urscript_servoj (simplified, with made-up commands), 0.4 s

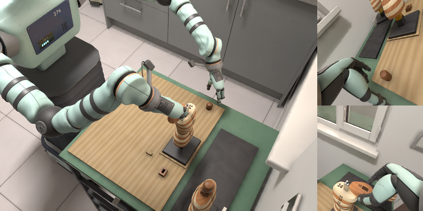R joints 74 21 -13 76 73 -105 77, 657 -52 320, -1 45 -89, 100 1 0, 19, tips 13 14 105, 13 52 106, 6 38 53. L joints 70 53 -70 65 100 -45 5, 657 250 70, 0 0 -100, -87 50 0, 52, tips 12 1 105, 16 -82 106, 4 -45 89. Torso joints 227. Base. Camera 856 -448 983, -32 48 -82, 83 55 -1
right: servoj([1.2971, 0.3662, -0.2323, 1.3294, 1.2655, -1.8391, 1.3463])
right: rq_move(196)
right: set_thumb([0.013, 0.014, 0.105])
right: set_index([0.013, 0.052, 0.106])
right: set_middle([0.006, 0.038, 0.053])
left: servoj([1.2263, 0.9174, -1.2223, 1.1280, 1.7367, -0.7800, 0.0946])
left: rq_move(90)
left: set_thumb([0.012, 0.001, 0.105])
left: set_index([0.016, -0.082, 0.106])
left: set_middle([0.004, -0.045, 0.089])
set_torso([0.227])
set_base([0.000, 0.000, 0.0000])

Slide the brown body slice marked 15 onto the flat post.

right: rq_move(244)
right: set_thumb([0.014, 0.022, 0.104])
right: set_index([0.014, 0.044, 0.103])
right: set_middle([0.006, 0.038, 0.054])
left: rq_move(1)
left: set_thumb([0.013, 0.011, 0.103])
left: set_index([0.020, -0.090, 0.105])
left: set_middle([0.005, -0.090, 0.106])
